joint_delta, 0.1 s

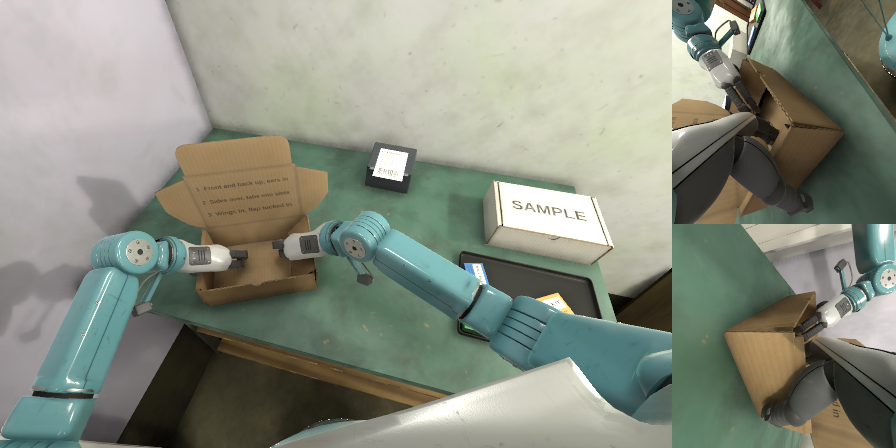R joints 24 17 -41 90 35 -42 -64, 509 -44 38, 64 -2 -77, 6 100 2, 51, tips 15 14 124, 21 80 125, 4 79 125. L joints 24 15 -21 84 45 -68 -84, 511 145 24, 44 10 -89, 0 99 11, 80, tips 15 1 124, 20 -94 125, 4 -94 126. Torso joints 405. Base. Head -15 52. Camera 110 -19 615, 60 -16 -79, -26 -97 0

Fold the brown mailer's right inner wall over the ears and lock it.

R501499499497497503501498t499500500i500497500m500498500 L498497496492491508499499t501498500i501500500m500501500 B500500500
